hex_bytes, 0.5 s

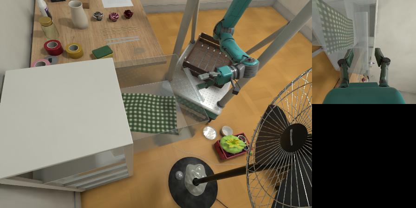R 262 536 439, -94 20 -28, -20 -98 -5, 60. Camera 1392, 10 86 50, 99 -12 0

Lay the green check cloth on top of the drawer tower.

91CB34878BDF68593660A
